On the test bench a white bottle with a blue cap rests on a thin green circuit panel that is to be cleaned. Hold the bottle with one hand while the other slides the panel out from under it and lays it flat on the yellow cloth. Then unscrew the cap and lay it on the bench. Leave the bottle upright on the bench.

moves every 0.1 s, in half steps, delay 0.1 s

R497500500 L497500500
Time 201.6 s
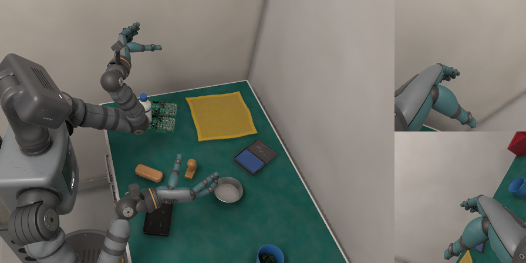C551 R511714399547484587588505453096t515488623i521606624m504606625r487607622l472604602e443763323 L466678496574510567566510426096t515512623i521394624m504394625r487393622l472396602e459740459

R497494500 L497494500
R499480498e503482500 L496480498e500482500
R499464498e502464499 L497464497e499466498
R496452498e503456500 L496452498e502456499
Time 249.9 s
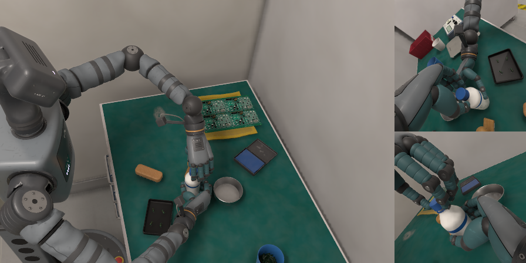C551 R510770420470534589595499532042t515517624i521573625m504575625r487576621l472571609e467725322 L509749419500600500471500596031t515476624i521431625m504431625r488431622l472429609e454691484

Lt500496500i500504500m500505500r500505500l501505500
Lt500501500i500504500m501500500
Lm500499500
Lt501492498i499502499m500502499r500504500l500504500
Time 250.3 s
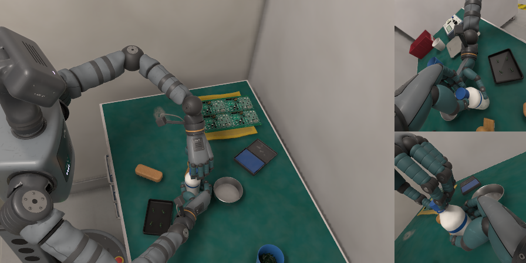C551 R510770420470534589595499532042t515517624i521573625m504575625r487576621l472571609e467725322 L509749419500600500471500596025t515474625i521435625m504434625r488435622l473433609e454690484

Lt502478493i499508497m500506498r500501500l500501500
Lt502475492i499510497m500507498r500503500l500503500
Lt502479493m500507498
L499498498500496500500i500510497m501509497
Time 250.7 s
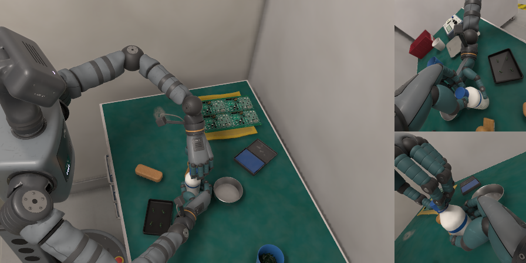C551 R510770420470534589595499532042t515517624i521573625m504575625r487576621l472571609e467725322 L509749419500600500471500596020t516470624i521435625m504435625r488438622l473436609e454691484

L499498498500490500500t501482494m501509497l500501500
L500498500500478500500t500483494m501508497
L500498500502462499500t500484495i499508498
L499498498502452499500t499485496m500507498
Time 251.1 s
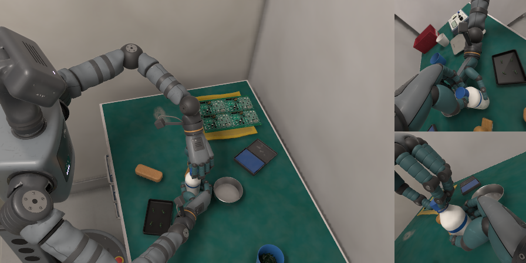C551 R510770420470534589595499532042t515517624i521573626m504575625r487576621l472571609e467725322 L510749419500600500459500591020t516470624i522436625m504435625r488439622l473437609e454690484

L499498498500446500500
R497500500500500500500 L499500498500442500500t499484495
L499500498500442500500
R496500498 L499500498500442500500t500486496i500507498
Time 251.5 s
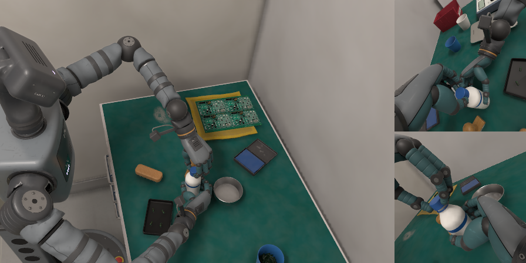C551 R510770420470534589595500532042t516517624i521574626m504575625r487576621l472571609e467725322 L510749419500600500426500567020t515470624i521436625m504435625r488439622l473438609e452683486

Rt499527494i499484496r501496500 L499500498500442500500t500487496i500506498
L500500500500442500500t500488496
L500500500500442500500t499488497i499505499m501506498e523502474
L499500498500442500500t499488497
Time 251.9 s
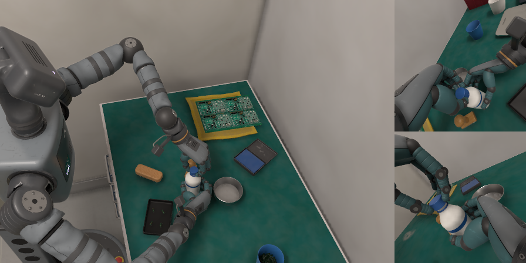C551 R510770420470534589595499532042t515517624i521573625m504575625r488576622l472571609e467725322 L510749419500600500403500524020t515471624i521436625m504435625r488439622l473438609e455683482

L499498498500442500500t500487497
L499500498500442500500t500487496
L500500500500442500500
L498500501500444500500t499489497i500504499e527500457
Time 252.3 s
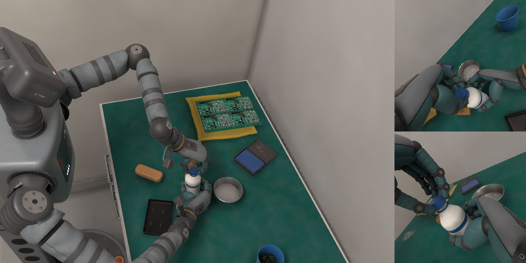C551 R510770420470534589595499532042t515517624i521573625m504575625r488576622l472571609e467725322 L510749419500600500402500480020t515471624i521436625m504435626r488439622l473438609e461684475

L498500501500444500500
L500500500500442500500
L500500500500442500500
L498500501500444500500
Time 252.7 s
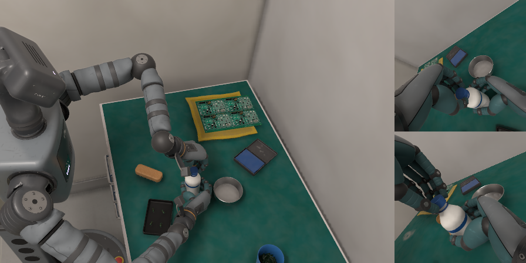C551 R510770420470534589595499532042t515517624i521573625m504575625r488576622l472571609e467725322 L511749419500600500417500445021t515471624i521436625m504435626r488439622l473438609e465684467

L497500503500444500500e517508455
L497498503500446500500
L498498501500450500500
L498496501500458500500
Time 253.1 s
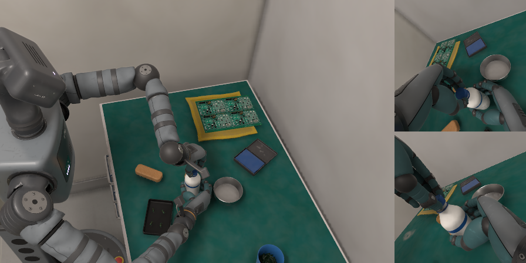C551 R510770420470534589595499532042t515517624i521573625m504575625r488576622l472571609e467725322 L511749419500600500451500413021t514471624i521436625m504435626r488439622l473438609e469687456

L497494500500472500500
L497492500500484500500t500490498
Rt500528493 L498494501
hold
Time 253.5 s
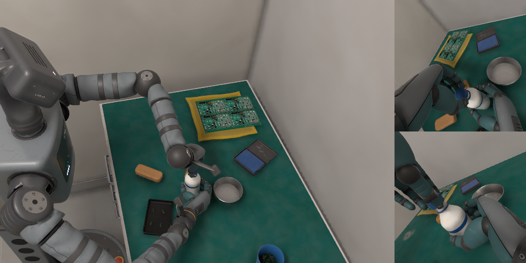C551 R510770420470534589595499532042t515517624i521573625m504575625r488576622l472571609e467725322 L511748419500600500464500407021t514472624i521436625m504435626r488439622l473438609e470688453

Lt501490497i500503499
Lm500505498
Lt501491498
Lt500491498
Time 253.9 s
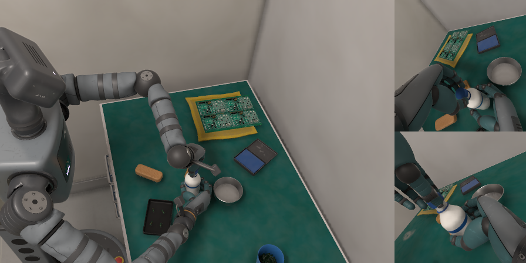C551 R510770420470534589595499532042t515517624i521573625m504575625r488576622l472571609e467725322 L511748419500600500464500407021t515471624i521436625m504435626r488439622l473438609e470688453

Lt500489497i500504499m500506498
Lt500488497
L497498503t500487497i499505499m500507498r500502500l500502500
hold
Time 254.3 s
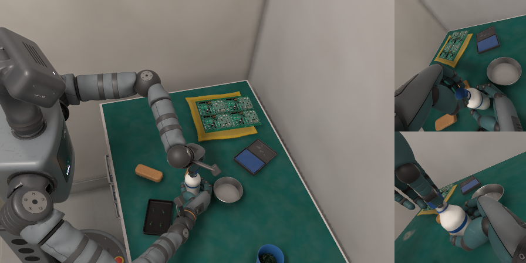C551 R510770420470534589595499532042t515517624i521573625m504575625r488576622l472571609e467725322 L511748419500600500464500407020t515471624i521436625m504435626r488439622l473438609e470688453

hold
Lt500489497
Lt499491498i500504499m501506498
Lt499493498i500503499
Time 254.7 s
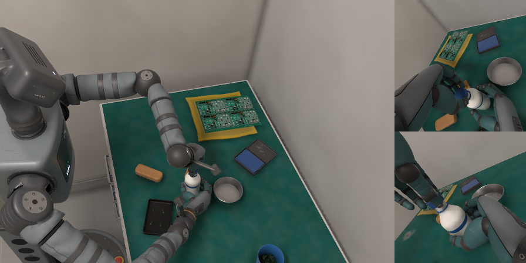C551 R510770420470534589595499532042t515517624i521573625m504575625r488576622l472571609e467725322 L511748419500600500464500407021t515471624i521436625m504436626r488441622l472439609e470688453

L498494501m500505498
Rt501528493 L498488501t499494499i500502500
L496478501i500501500e501476494
L498472501t500492498i500502499e497462497
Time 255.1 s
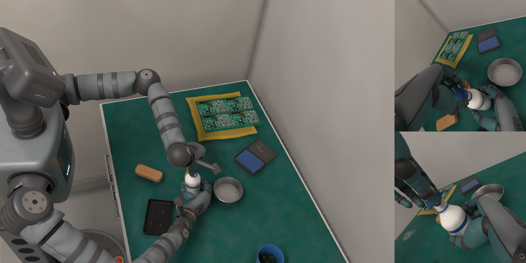C551 R510770420470534589595499532042t515517624i521573625m504575625r488576622l472571609e467725322 L511746419500600500464500407021t515472625i521436625m503436626r488441622l472440609e470687453

L509474511t500494498i500501499e497472500
L519482523t500495499i500500499m501503499
L533496543m501504499
L542510561t500492498i500502500m501505498
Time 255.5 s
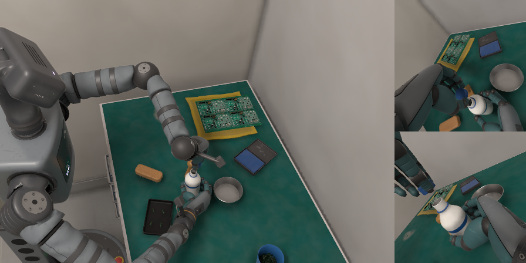C551 R510770420470534589595499532042t515517624i521573625m504575625r488576622l472571609e467725322 L516741424500600500464500407022t515472625i521436624m504436626r488441622l472440609e469681455

L540524571t500490498i500503500
L535536575
L525546575t500490497i500504499m500506497
L515554573t500492498i500503499m500506498
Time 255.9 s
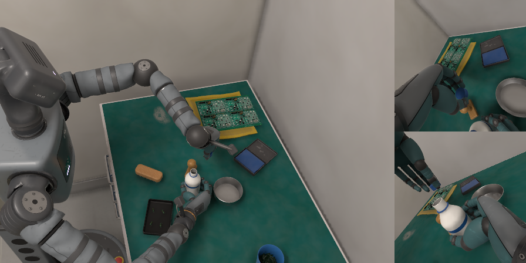C551 R510770420470534589595499532042t515517624i521573625m504575625r488576622l472571609e467725322 L524749440500600500464500407021t515471624i521436625m504435626r488441622l472440609e467686462

L503562567
L497568562
L490574554
L488578546
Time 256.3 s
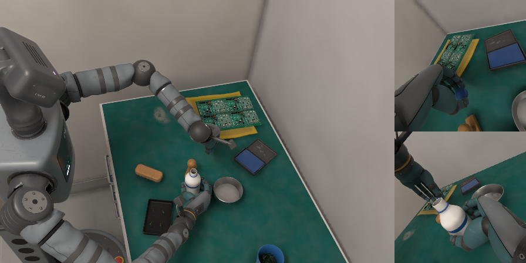C551 R510770420470534589595499532042t515517624i521573625m504575625r488576622l472571609e467725322 L524764454500600500464500407021t515471624i522436625m504435626r488441622l472440609e464694469

L488574533
L491564523t500491498
L493548511e503524487
L497530503
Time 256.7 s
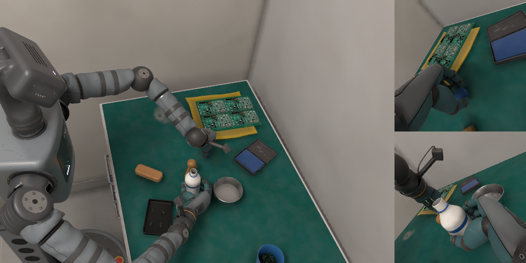C551 R510770420470534589595499532042t515517624i521573625m504575625r488576622l472571609e467725322 L523778460500600500464500407021t515471624i522436625m504435626r488441622l472440609e463700471

L497516500
L497508500
Rt502528493m499491498 L497502500
Lt500490497i499503499m500507497
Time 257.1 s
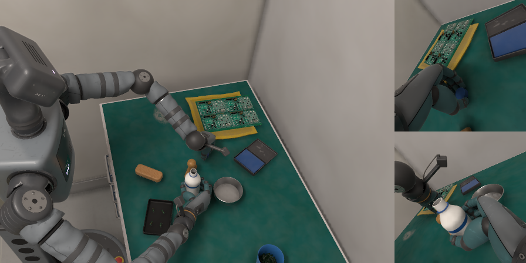C551 R510770420470534589595499532042t515517624i521573625m504575625r488576622l472571609e466725322 L523781460500600500464500407021t515472624i522436625m504436626r488441622l472440609e463702469

hold
hold
Rt500515498i500492499m500495499r500498500 Lt500495499i500502500m501503499
Rt499500500i500499500m501500500r500501500 Lt500500501i501500500m501500500
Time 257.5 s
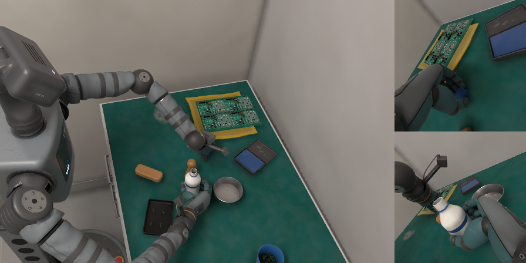C551 R510770420470534589595499532042t516516624i521573625m503575625r488576622l472571609e466725322 L523781460500600500464500407021t515472624i521436625m503436625r488441622l472440609e463702469

Rt500499500i500501500m500501500l500501500 Lt500501500i501499500m500499500r500499500l500499500
Rt500499500i500502500m500502500r500502500l500502500 Lt500502500i500498500m500498500r500498500l500498500
Rt500499500i500502500m500502500r500502500l500503500 Lt500503500i500498500m500498500r500497500l500497500
Rt500499500i500503500m500503500r500503500l500504500 Lt500504500i500497500m500497500r500496500l500496500
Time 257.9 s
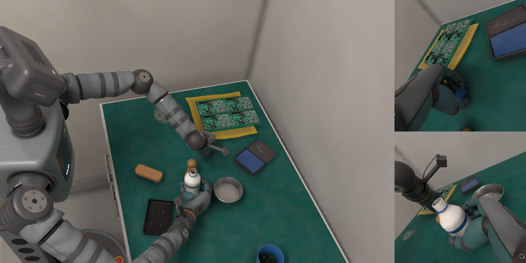C551 R510770420470534589595500532048t516513625i521575626m504577625r488578622l472572609e466725322 L523781460500600500464500407024t515473624i522434625m504434625r488439622l472438609e463702469

Rt499494500i500509500m500508500r500508500l500513500 Lt500510500i500491500m500490500r500487500l500487500
Rt499490500i500514500m500513500r500513500l501515500 Lt500517500i500487500m500485500r500482500l499483500
Rt499489500i500513500m500512500r500512500l501514499 Lt501517500m500484500l500487500
Rt500493500 Lt501514500i499492501m500488500l500492500
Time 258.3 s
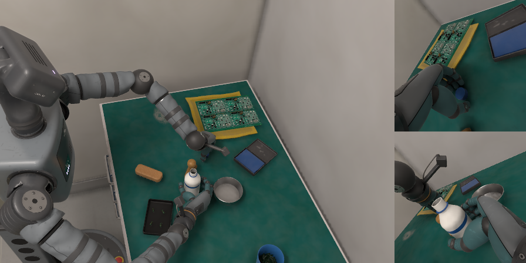C551 R510770420470534589595500532066t515506625i521587626m504587626r488588622l472587609e466725322 L523781460500600500464500407045t515483624i522424625m504423625r488424622l472423610e463702469

Rt500497500l500504499 Lt500504500i499495501m500492500
Rl500503499 Lt500497500
L497500500t500494500i499496500m500503500
R497498497 L496494501m500506500
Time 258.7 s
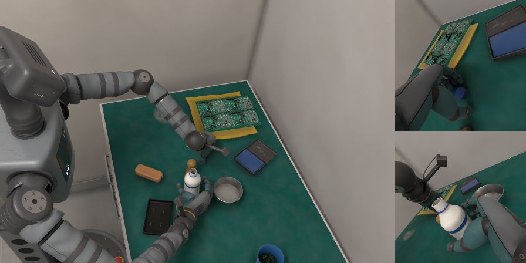C551 R510770420470534589595500532075t515501625i521591626m504592626r488593622l473593608e466725322 L523781459500600500464500407056t515489624i521420626m504414625r488420622l472418610e463702469

R500496490 L497484503500500500500i500496499m500506500
R502492480t500501500 L498468501502502499500i501501500
R504486471 L497454500505506496500i501503500m500502500
R508480462 L494444502509512495500
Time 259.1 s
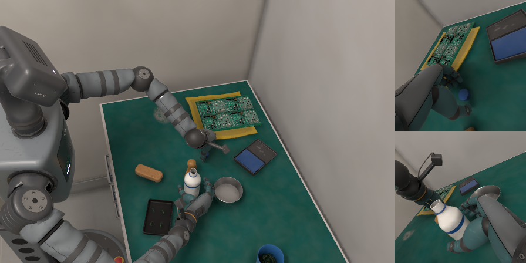C551 R511769417470534589595500532075t515501625i521591626m504592626r488593622l473593608e466724320 L523777460501600501462501407053t516486624i521418625m504420625r488420622l472418610e462700471

R512472454 L491436508513518494500
R514464447 L489430514516522492500e486456530
R515460446 L488436520516522492500e483458530
R515458446 L488448523513520494500e477470529
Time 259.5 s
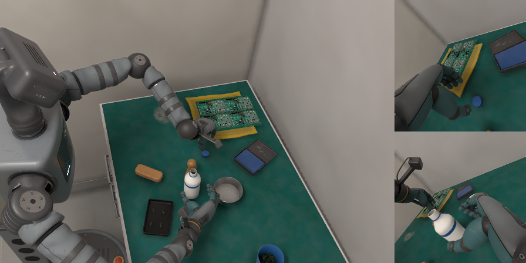C551 R515761405471534589595500531075t515502625i521591626m504592626r488593622l473593608e466715311 L521761463508599512449515416051t516486624i521420625m504421625r488420622l472418610e458690479

R513462456 L490464519509516495500
R507476471 L493480514506510495500
R503486485 L497490505503504497500
hold
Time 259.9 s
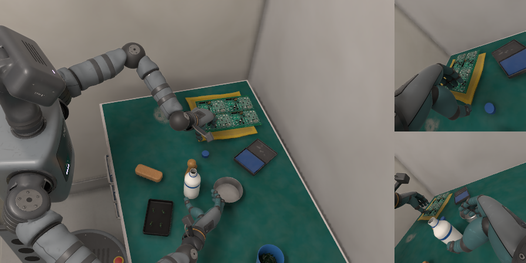C551 R517755398470534589595500532075t515502625i521591626m504592626r488593622l473593608e466709308 L520755467513598517442521421051t516486624i521420625m504421625r488420622l472418610e455687483

hold
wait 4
R497498503
hold
hold
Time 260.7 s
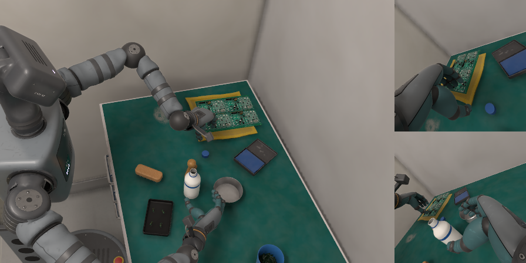C551 R517755398470534589595500532075t515502625i521591626m504592626r488593622l473593608e466709308 L520755467512598516442521421051t516486624i521420625m504421625r488420622l472418610e455687483

hold
hold
hold
hold
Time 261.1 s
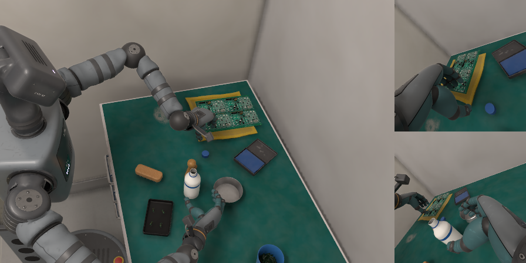C551 R517755398470534589595500532075t515502625i521591626m504592626r488593622l473593608e466709308 L520755467512598516442521421051t516486624i521420625m504421625r488420622l472418610e455687483

hold
hold
hold
hold
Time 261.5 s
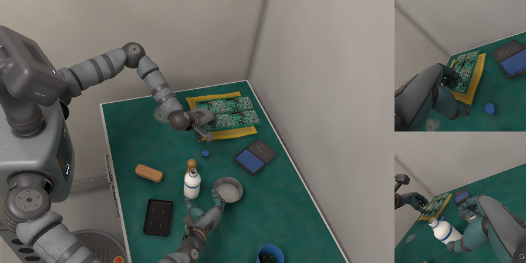C551 R517755398470534589595499532075t515502625i521591626m504592626r488593622l473593608e466709308 L520755467512598516442521421051t516486624i521420625m504421625r488420622l472418610e455687483

done
